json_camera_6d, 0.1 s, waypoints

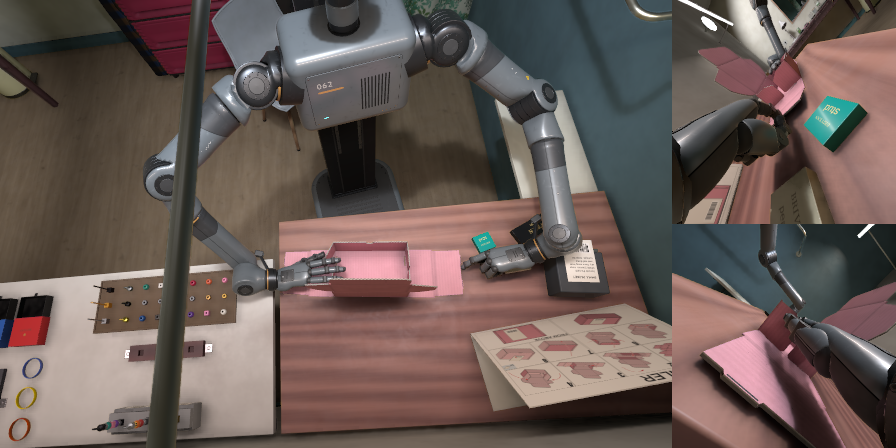R -47 158 1088, 67 26 69, 74 -35 -58, 29, tips 58 103 74, 34 144 95, 6 152 102, -22 144 96. L 423 131 1031, -21 55 81, 97 -1 26, 0, tips 35 -77 94, 29 -106 122, 6 -40 65, -13 -37 59. Base. Camera 1858, -10 -34 -94
{"right": {"position": [-0.047, 0.158, 1.088], "rotation": [-0.087, -0.899, 0.428, 0.736, -0.348, -0.581], "gripper": 0.029, "thumb": [0.058, 0.103, 0.074], "index": [0.034, 0.144, 0.095], "middle": [0.006, 0.152, 0.102], "ring": [-0.022, 0.144, 0.096]}, "left": {"position": [0.423, 0.131, 1.031], "rotation": [-0.151, -0.836, 0.527, 0.967, -0.014, 0.255], "gripper": 0.000, "thumb": [0.035, -0.077, 0.094], "index": [0.029, -0.106, 0.122], "middle": [0.006, -0.040, 0.065], "ring": [-0.013, -0.037, 0.059]}, "base": [0.000, 0.000, 0.000]}

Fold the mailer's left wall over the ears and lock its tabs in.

{"right": {"position": [-0.048, 0.162, 1.108], "rotation": [-0.092, -0.920, 0.382, 0.783, -0.304, -0.543], "gripper": 0.028, "thumb": [0.059, 0.102, 0.075], "index": [0.033, 0.142, 0.098], "middle": [0.006, 0.152, 0.102], "ring": [-0.018, 0.118, 0.118]}, "left": {"position": [0.405, 0.138, 1.032], "rotation": [-0.065, -0.916, 0.395, 0.937, 0.080, 0.340], "gripper": 0.000, "thumb": [0.035, -0.077, 0.094], "index": [0.031, -0.121, 0.116], "middle": [0.006, -0.040, 0.065], "ring": [-0.013, -0.037, 0.059]}, "base": [0.000, 0.000, 0.000]}
